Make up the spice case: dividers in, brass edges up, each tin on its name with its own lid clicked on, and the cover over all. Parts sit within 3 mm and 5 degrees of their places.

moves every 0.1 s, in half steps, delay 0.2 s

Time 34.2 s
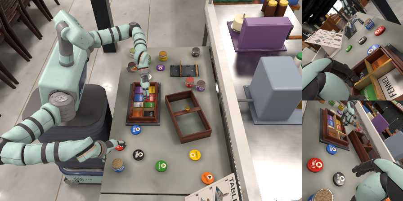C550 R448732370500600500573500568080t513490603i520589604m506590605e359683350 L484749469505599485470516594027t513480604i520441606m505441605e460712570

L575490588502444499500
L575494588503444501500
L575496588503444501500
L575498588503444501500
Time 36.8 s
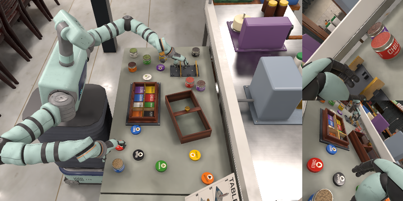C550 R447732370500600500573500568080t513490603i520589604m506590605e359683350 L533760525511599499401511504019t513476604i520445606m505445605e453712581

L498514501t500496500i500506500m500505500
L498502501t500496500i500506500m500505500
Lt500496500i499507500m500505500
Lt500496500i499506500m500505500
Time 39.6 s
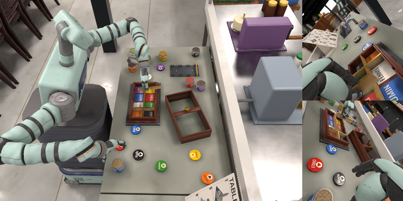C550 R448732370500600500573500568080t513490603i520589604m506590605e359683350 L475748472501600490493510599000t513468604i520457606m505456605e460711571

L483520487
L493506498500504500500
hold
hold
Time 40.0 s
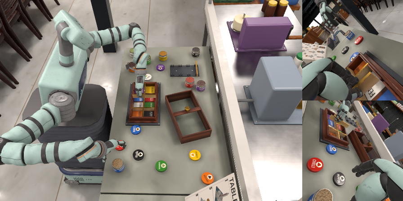C550 R448732370500600500573500568080t513490603i520589604m506590605e359683350 L471753468500599490505510599000t513468604i520457606m505456605e462716567

L497500503497494497500
L494504502494490496500
L494506502496494495500
L496510501499498496500
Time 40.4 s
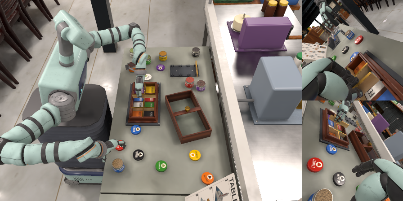C550 R448732370500600500573500568080t513490603i520589604m506590605e359683350 L471753468502599488501512599000t513468604i520457606m505456605e461716568

L498510501499498496500
L496508501
hold
L494500502501500502500
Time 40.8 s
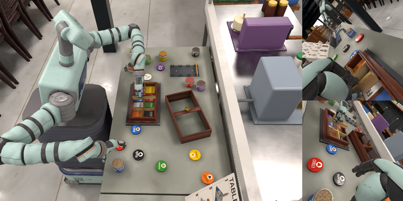C550 R448732370500600500573500568080t513490603i520589604m506590605e359683350 L471756468505599487500513599000t513468604i520457606m505456605e460718569

L497502503500500506500
L501502502501500508500
L501502502501500508500
L501502502501500508500
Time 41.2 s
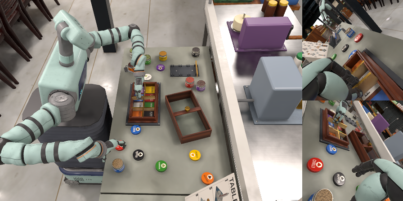C550 R447732370500600500573500568080t513490603i520589604m506590605e359683350 L470757468501599488500512599000t513468604i520457606m505456605e461719568

hold
hold
hold
L498502501
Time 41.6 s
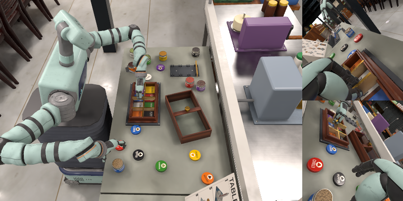C550 R448732370500600500573500568080t513490603i520589604m506590605e359683350 L470758468497599488499512599000t513468604i520457606m505456605e461719568

L498510501
L499514503t506468481i493520489
L499514503
L498512501
L498508501
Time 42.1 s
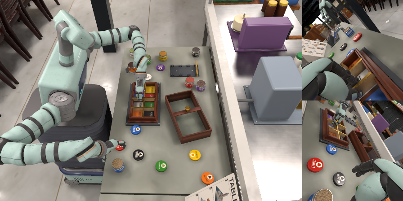C550 R448732370500600500573500568080t513490603i520589604m506590605e359683350 L470760468497599488499512599000t513468604i521457606m505456605e460721568

hold
hold
Lt504475488i494516493m500511494
Lt501491497i498505498m500504498
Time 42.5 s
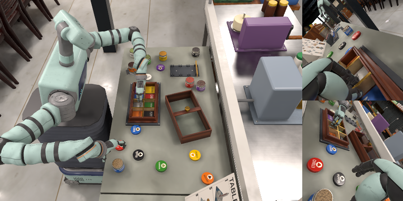C550 R447732370500600500573500568080t513490603i520589604m506590605e359683350 L471762468497599488499512599000t513468604i521457606m505456605e460722568

Lt500501500i500499500m501500500
Li500496501m502498500
L499498503t500501500m500498500
L499492503t500501499i500497500m500497500
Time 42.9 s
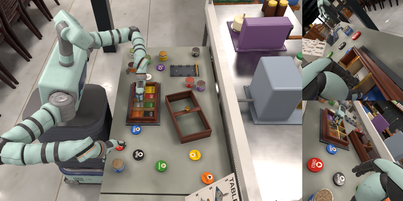C550 R447732370500600500573500568080t513490603i520589604m506590605e359683350 L471762468497599488499512599002t513471604i521457606m504456605e460722568

L499472503t500504499i501492499m501494500
L504450505498498501500t500511499i500483498m501489500
L521444518500488500500t500511500i500483498m501489500
L542448530500478500500t500506501i499490500
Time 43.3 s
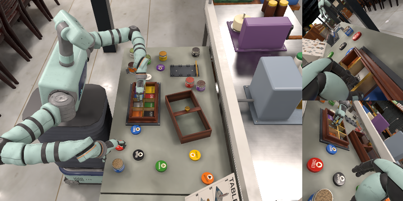C550 R448732370500600500573500568080t513490603i520589604m506590605e359683350 L471758468497599488499512599009t513473604i521453606m504451605e461719568

L567460547500466500500
L587470561500454500500
L597476566499448498500t500499500i500501500
L601482566501448497500
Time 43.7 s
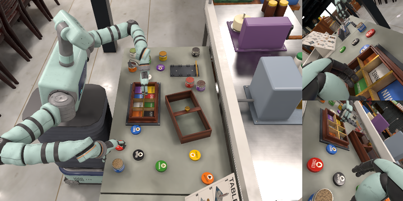C550 R447732370500600500573500568080t513490603i520589604m506590605e359683350 L483749476499599488478512597028t513481604i520440606m505441605e457711575

L602490568501448497500
L602494568501446497500
L602496568501446497500e500486500
L604498568501446497500
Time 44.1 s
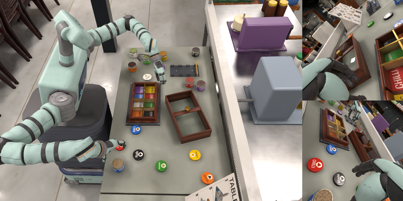C550 R447732370500600500573500568080t513490603i520589604m506590605e359683350 L505746491505599489443512581027t513480604i520441605m505441605e454708579

L604502568503446497500
L602506568504446499500
L601508566504448499500
L601512566503448497500
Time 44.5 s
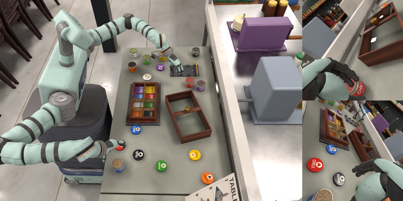C550 R448732370500600500573500568080t513490603i520589604m506590605e359683350 L529746506508599493415511552027t513480604i520441605m505441605e457706576

L596520562503450497500
L582528554503456497500
L557534537503468497500
L533538522501480497500
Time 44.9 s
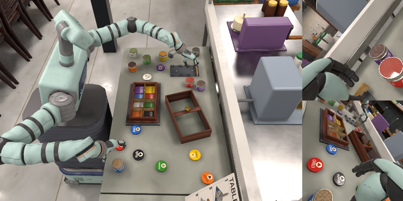C550 R448732370500600500573500568080t513490603i520589604m506590605e359683350 L551750520510599497402510517027t513480604i520441605m505441605e463709566

L514524510
L503506503501498497500
hold
L496498501
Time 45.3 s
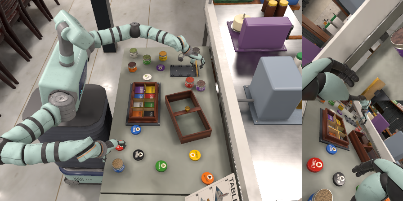C550 R448732370500600500573500568080t513490603i520589604m506590605e359683350 L557757524510599499401511505027t513480604i520441605m505441605e464712562

Rt500502501i500495501m500497500 L496502501t500498500i500503500m500502500
R499490503500502500500t500508501i500492501m500492500 L498512501t500496500i500505500m500504500
R497488503m500490500 L499524503t500496500i500505500
R497514503t500505501i500495500m500495500 L499528503500498500500t500496500i500506500m500504500
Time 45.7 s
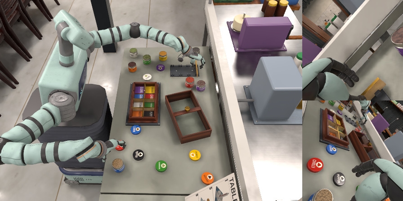C550 R448732370500600500573500568080t513490604i520586605m505588605e359683350 L557757524511599499401511505025t513479604i520442605m505442605e464713562

R497546503m500496500 L498524501t500496500i500506500m500504500
R499568503t500502500 L498514501i500506500m500504500
R498576501 Lt500496500i500506499m500504500
R496566501t500501499 Lt500496500i500506499m500504500
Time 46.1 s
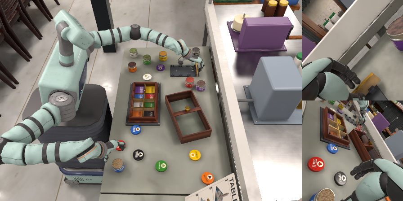C550 R447739371500600500574500567070t513497605i520579605m505580605e360684349 L558763524511599499401511504014t513475604i520449606m505447605e464716562

R496548501i500498500m500498500 Lt500496500i500505500m500504500
R498524501t500501500i501500500m499500500 Lt500496500i500504500m500504500
Rm500501500 Lt500496500i500504500m500504500
Ri500501500m500501500 Lt500501500i499500500m500504500
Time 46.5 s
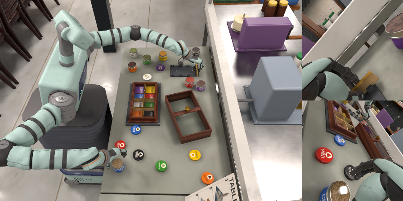C550 R447752371500600500574500567067t513499605i520578605m505578605e363684348 L558764524511599500401511504005t513471604i521455606m505452605e464716562

L496496501m500504500
L498482501t500491497i498505498m500502498
L496466499500502500500t502477491i497511495m499507495
L483454495500508500500t504466483i496517492m499512492e496474512
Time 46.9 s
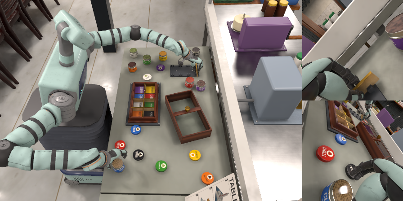C550 R447753371500600500574500567067t513499605i520579605m505579605e363684348 L558763524511599500401511504004t513472605i520455606m505456605e464715562

L466450487499516498500t505466481i495518491m499514491
L438452475500530500500
L415458464501544502500i495519490
L400464456501552502500
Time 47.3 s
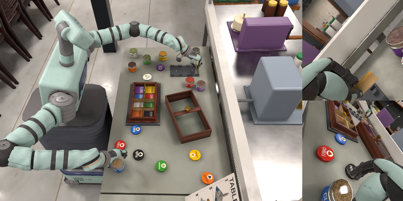C550 R447753371500600500574500567067t513499605i520579605m505579605e363684348 L553754522512599499402512513000t512467604i520456606m505455604e461709569

L392470453499556503500
L390476452499558503500
L389480450499558503500
L389484450499558503500
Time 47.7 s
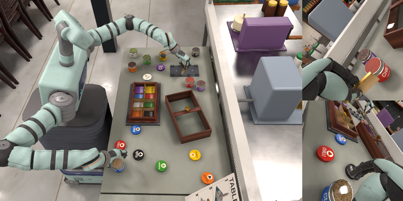C550 R447752371500600500574500567067t513499605i520579605m505579605e363684348 L531747512511599495414512550000t512467604i520457605m505455604e454707580

L389488450499558503500
L390490452499558503500
L390494452499560503500e497500503
L391498449501560502500
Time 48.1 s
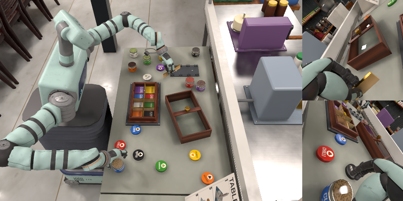C550 R447752371500600500574500567067t513499605i520579605m505579605e363684348 L507744500508599492443511581000t512467604i520457605m505455604e449706584

L391504449501558502500
L399512453499554504500
L410522459499548504500
L435532472499534503500
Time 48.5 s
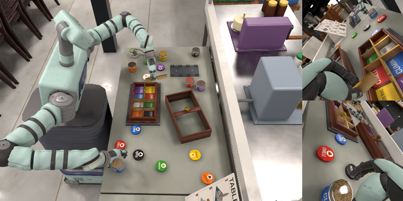C550 R447752371500600500574500567067t513499605i520579605m505579605e363684348 L484745489503599490482510598000t512467604i520457605m505455604e451708583

L462536483500520500500
L481522494
L493506498
hold
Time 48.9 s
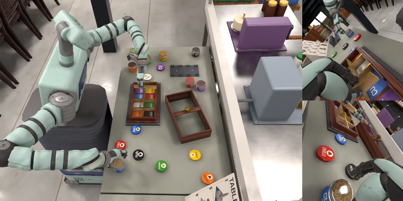C550 R447753371500600500574500567067t513499605i520579605m505579605e363684348 L472752484500600490504510599000t512467604i520457605m505455604e453713580

hold
L496498501502492493500
L494498502504486486500
L496500501502490489500
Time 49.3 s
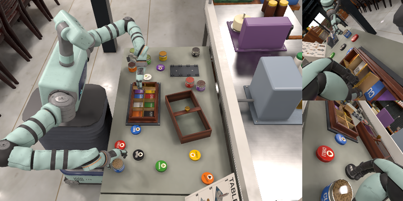C550 R447752371500600500574500567067t513499605i520579605m505579605e363684348 L472753483501600490503510599000t512467604i520457605m505455604e453713581

L496502501t507468482i494520490m499514492
L498506501499500498500
L498508501499500496500
L496510501501500496500
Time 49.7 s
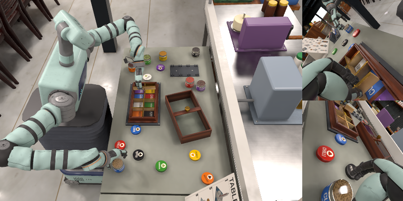C550 R447752371500600500574500567067t513499605i520579605m505579605e363684348 L471754483508599492498508600000t513467604i520457606m505455604e452713581

L494508502
L496504501500500500500
L496500501499500503500
L496500501500500506500
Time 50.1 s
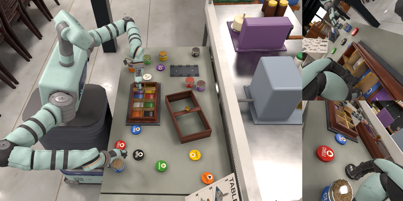C550 R447752371500600500574500567067t513499605i520579605m505579605e363684348 L471756483510599492498508600000t513467604i520457606m506455604e452714581

L499502503501500508500
L501502502501500508500
L500502500501500508500
L500500500
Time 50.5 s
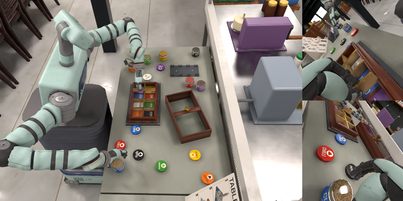C550 R447753371500600500574500567067t513499605i520579605m505579605e363684348 L471757483505600492497508600000t513467604i520457606m506455604e453714581

hold
hold
L499504503
L499510503
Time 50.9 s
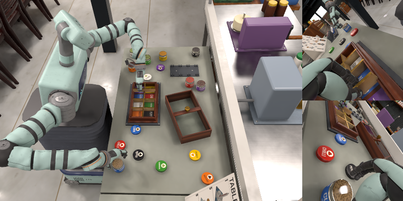C550 R447752371500600500574500567067t513499605i520579605m505579605e363684348 L471758483502600493497507600000t513467604i520457606m506455604e453715580

L498512501
L498514501
L499512503
L499508503
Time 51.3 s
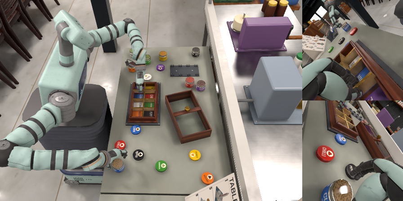C550 R447752371500600500574500567067t513499605i520579605m505579605e363684348 L471760483502600492497508600000t513467604i520457606m506455604e453717580

L498504501
Li494520489
hold
hold
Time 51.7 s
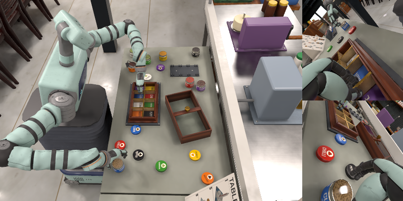C550 R447752371500600500574500567067t513499605i520579605m505579605e363684348 L471762483502600492497508600000t513468604i520457606m506455604e453717580

R499512503t500505500i500495500m500495500 L498498501t503483493i497511495m499507496
R499526504 Lt500499500i499500500m500500501
R499528503i500495500m500495500 Lt500501500i500499500m500499500
R498524501t500505500i500495500m500495500 Lt500501500i499498500m500498500
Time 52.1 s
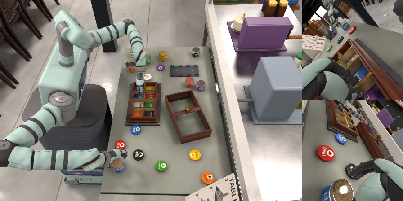C550 R447755371500600500574500567063t513501605i520577605m505577605e365684347 L471762483502600492497508600000t513468604i521457606m506455604e453717580

R498514501i500495500m500495500 L499498503t500501499i500498500m500498499
Rt500504500i500495500m500495500 L499494503t500502500i500497500m500497500
Rt500504500i500495500m500495500 L497474503t500508499i500490499m500492500
Rt500504500i500495500m500495500 L496452508t500513500i499485500m500486501
